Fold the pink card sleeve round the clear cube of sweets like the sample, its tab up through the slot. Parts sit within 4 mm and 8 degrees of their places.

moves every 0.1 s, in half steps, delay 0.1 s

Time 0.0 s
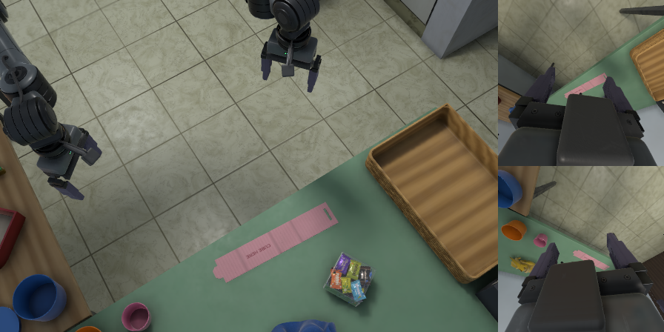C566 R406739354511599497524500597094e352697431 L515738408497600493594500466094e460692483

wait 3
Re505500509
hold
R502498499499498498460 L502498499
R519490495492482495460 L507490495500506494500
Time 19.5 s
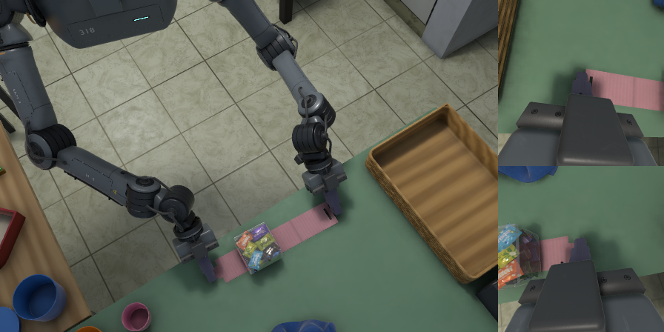C566 R467804311531571437411498454000e369769386 L546804353534571438412502453000e509789468

R510468505 L489456493
R513464506 L484452491
R515466507 L481456490
R513474506 L484464491
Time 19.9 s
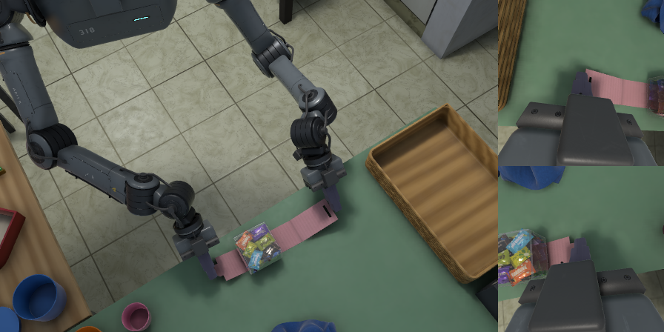C566 R468799312531571437411498454000e371768386 L545796352534571438412502453000e506789463

R503484501 L495478498
R490494497 L510496505
R482514492 L520522510
R482530492 L524542513
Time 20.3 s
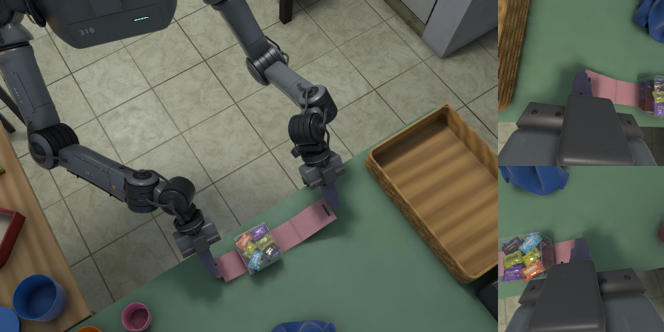C566 R469795312532571437412498453000e371768386 L544791352534571438411502454000e503790458

R487538494 L517552511
R494538496 L508552505
R499530498 L503540501
R500518500 L500524500
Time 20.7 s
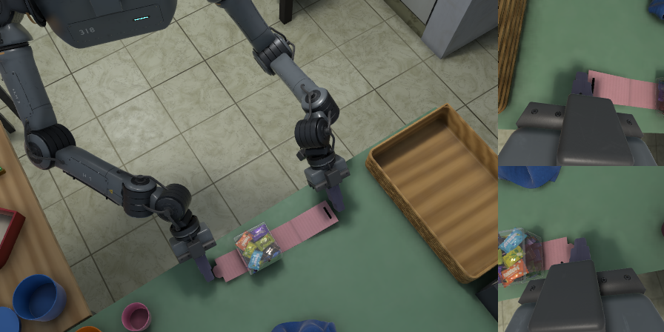C566 R466802311532571437412498453000e369769386 L548801354534571438411502454000e508789467

R501508502 L498512501
hold
hold
hold
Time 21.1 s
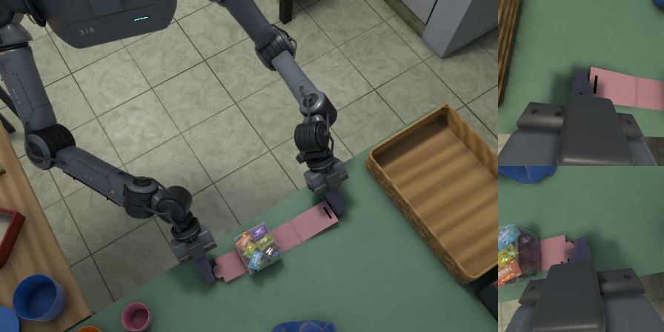C566 R466805311532571437412498453000e368770386 L547805354534571438411502454000e509789470

R503502501501500497500 L493500498498500501500
R506502504502500495500 L486498497498500505500
R506496506507500489500e499504503 L485482495494500513500e477510477
R508484504513500483500 L486458490489500521500e461512450
R510476503517498477500 L481442488489500527500
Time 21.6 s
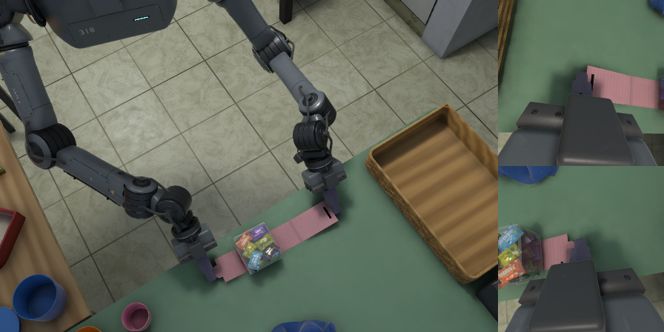C566 R467805312535571439412503454000e368770387 L545803353531571436411497454000e507790468

R512472504520498474500 L476438487492500531521
R510478505518500479500 L475444484494502525500
R508484504514500484500 L476450481495502521500e540464458
R508490505510498488500 L477454485494502519500e621452529
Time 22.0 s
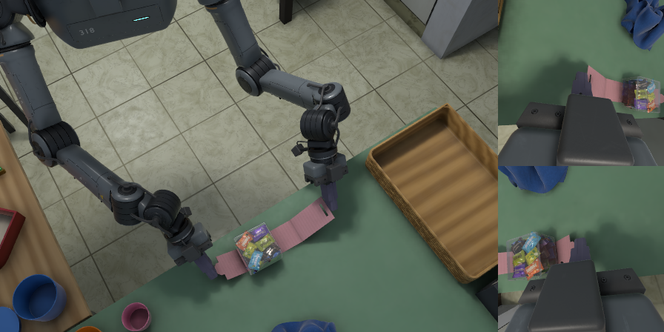C566 R469799313549571450415526455000e371774391 L540789349514570430415473456000e500787447

R513488508514498484500 L478460491497502522540e631444544
R519486510516498479500 L466458487496504529527e598442524
R515486507519498476500 L451458477496504529528e565448504
R515490505521496475500 L445466471499504522500e540456488
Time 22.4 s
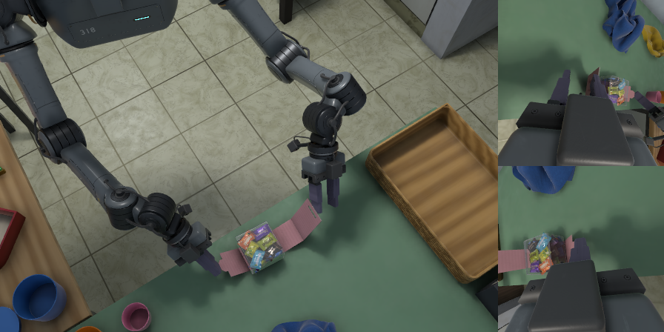C566 R472796314559569458420542458000e375774393 L533779346501569428420457458053e521775452

R517490507519496476500 L439476467501506515500e527464480
R520492510518496479500 L434484464502506510500e520468478
R519494510516496479500 L428496460503504508500e516470479
R516494509513498483500 L420506456e512474481
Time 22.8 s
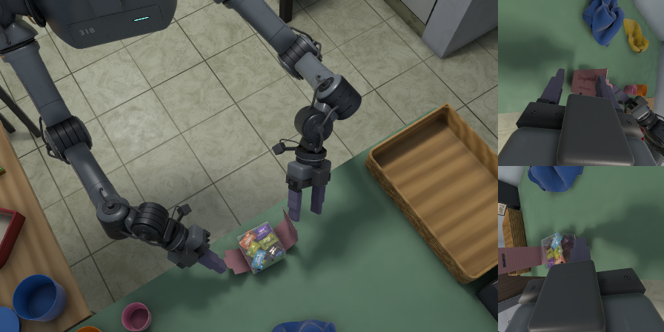C566 R476794316571563470430561463000e379773394 L519775339492569428424449460061e526768447

R515498507510498486500 L421518458e508480482
R516496509507498489500 L428526464e493494481
R519496510504500494500 L440528470e481510482
R519498510501500497500 L453528476
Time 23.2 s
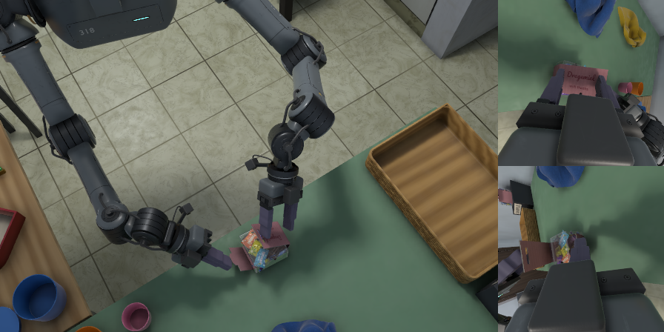C566 R480793318578558475437570467000e381773395 L503779330491570429424449460061e525766443

R521502511 L469522484
R524502513 L482508492
R524504513 L492500495
R519504510 L497498497
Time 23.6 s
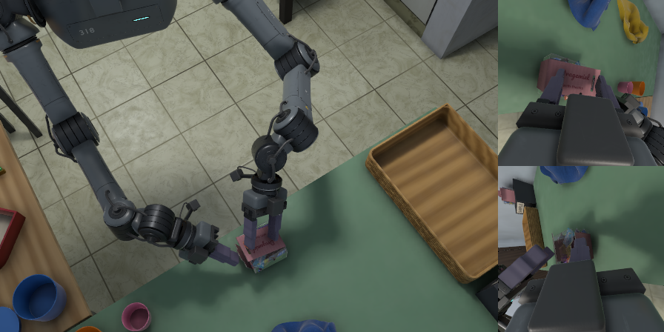C566 R484793320578557475438571467000e383773396 L497783327491570429424449460061e522767441

R513506508 L497502499
R510510505 L498508501
R508518505 L501514502
R506524504 L501516502
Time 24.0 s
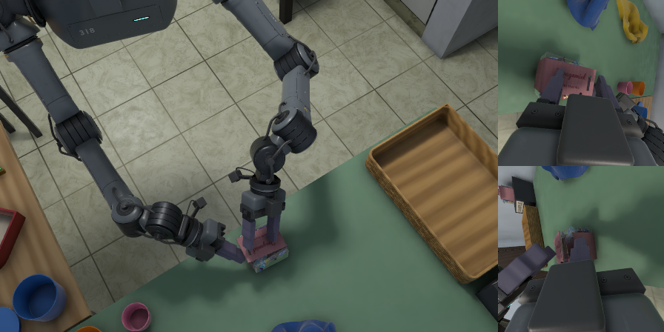C566 R487795322578557475438571467000e384773397 L497783327491570429424449460061e522768441

R503524503 L500514500
R501520502 L498516501
L498514501
hold
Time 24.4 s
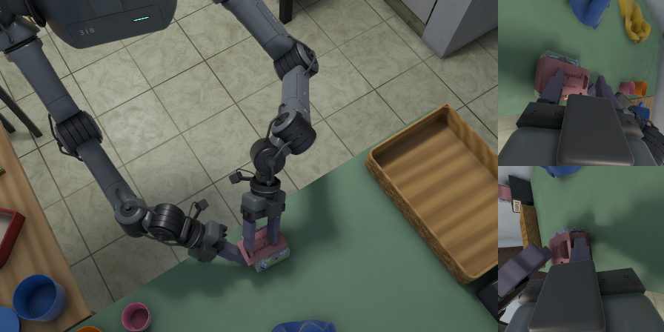C566 R487799322578557475438571467000e383774397 L497785327491570429424449460061e522769442

hold
R480504492 L501494502
R459502481 L504478505500500500533
R439490473496502506500 L514462514501498496500
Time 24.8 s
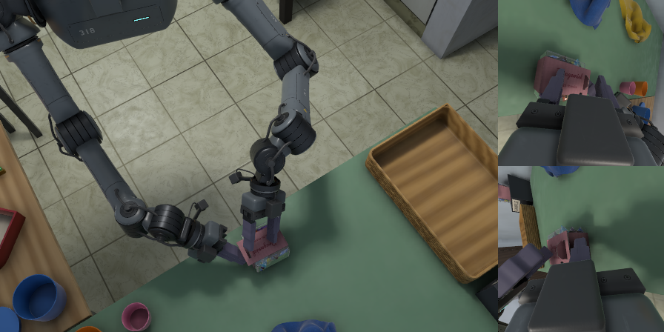C566 R485800321578557475438571467000e381774397 L497784327491570429424449460061e522768441

R434478475490502512540 L523452528501498491500
R437466484484502521540 L533452543503500484500e542456510
R441456496482502526540 L538460559505500479500e561438521
R443444506480502526540 L542464563506498476500e563430526
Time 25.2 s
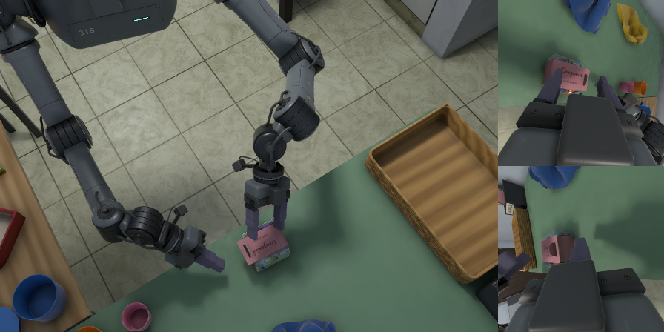C566 R471794317571563468430560462006e375776395 L502775335498571430420457459083e531759444

R441436513479502525540 L538466559505498479500e554430527
R447440513482502521540 L530470549504498482500e542438523
R459454511487502517540 L524480536503498486500e532448518
R477474506493500509538 L514490521504500492500
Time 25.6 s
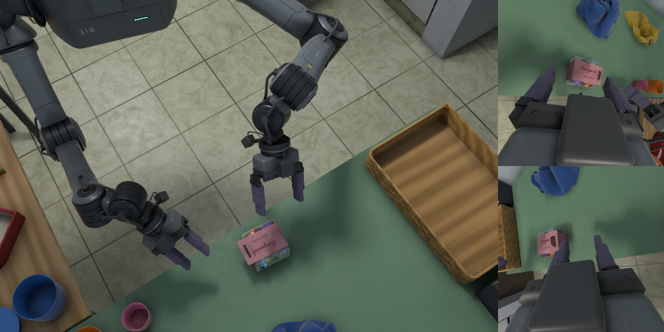C566 R459781319559569458420541456064e372777395 L510768347510573432415471456094e541746449

R494490502499500503500 L505496507
R500500500
L499500498
hold
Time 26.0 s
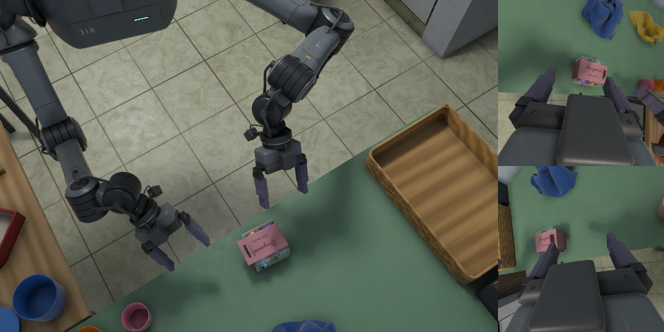C566 R457779320557570456419538455094e373777395 L511767348512573433414473456094e541744449

hold
hold
hold
hold
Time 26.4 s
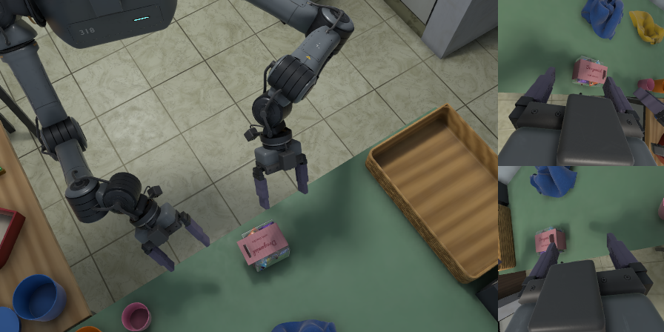C566 R457779320557570457419538455094e373777395 L511767348512573433414473456094e541744449

hold
hold
hold
hold
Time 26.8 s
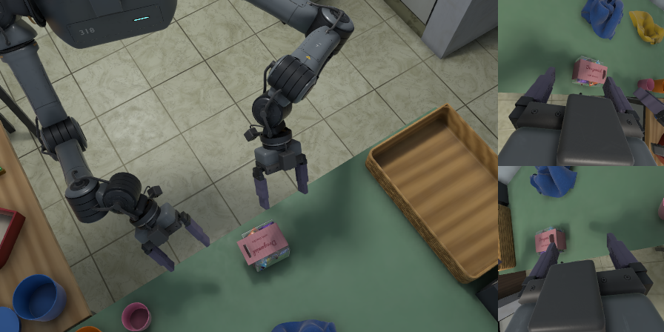C566 R457779320557570457419538455094e373777395 L511767348512573433414473456094e541744449

done
